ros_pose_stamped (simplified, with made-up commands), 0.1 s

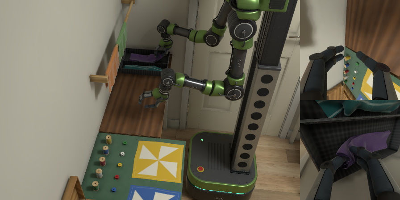R 516 -368 51, 42 0 -91, 91 0 42, 0, tips 0 -5 146, 12 8 147, -12 7 147. L 525 249 162, 77 1 -64, -64 -1 -77, 30, tips 0 24 145, 12 -23 146, -12 -23 147. Base. Camera 297 1669 1506, 10 -73 -68, -99 -14 0
right_pose: {position: {x: 0.5155, y: -0.3676, z: 0.0510}, orientation: {x: 0.689, y: 0.692, z: 0.152, w: 0.153}}
right_gripper: {position: 0.0000}
right_thumb: {thumb_x: 0.0000, thumb_y: -0.0053, thumb_z: 0.1462}
right_index: {index_x: 0.0115, index_y: 0.0080, index_z: 0.1471}
right_middle: {middle_x: -0.0115, middle_y: 0.0073, middle_z: 0.1474}
left_pose: {position: {x: 0.5249, y: 0.2488, z: 0.1619}, orientation: {x: -0.643, y: 0.638, z: -0.299, w: 0.300}}
left_gripper: {position: 0.0300}
left_thumb: {thumb_x: 0.0000, thumb_y: 0.0239, thumb_z: 0.1453}
left_index: {index_x: 0.0115, index_y: -0.0234, index_z: 0.1464}
left_middle: {middle_x: -0.0115, middle_y: -0.0230, middle_z: 0.1466}
base: {forward: 0.0000, left: 0.0000, turn_left: 0.000}

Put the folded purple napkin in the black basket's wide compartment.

right_pose: {position: {x: 0.5117, y: -0.3673, z: 0.0475}, orientation: {x: 0.690, y: 0.693, z: 0.148, w: 0.149}}
right_thumb: {thumb_x: 0.0000, thumb_y: 0.0104, thumb_z: 0.1383}
right_index: {index_x: 0.0115, index_y: -0.0038, index_z: 0.1421}
right_middle: {middle_x: -0.0115, middle_y: -0.0053, middle_z: 0.1416}
left_pose: {position: {x: 0.5249, y: 0.2489, z: 0.1619}, orientation: {x: -0.643, y: 0.638, z: -0.299, w: 0.300}}
left_gripper: {position: 0.0305}
left_thumb: {thumb_x: 0.0000, thumb_y: 0.0240, thumb_z: 0.1453}
left_index: {index_x: 0.0115, index_y: -0.0241, index_z: 0.1464}
left_middle: {middle_x: -0.0115, middle_y: -0.0229, middle_z: 0.1467}
base: {forward: 0.0001, left: 0.0000, turn_left: 0.000}
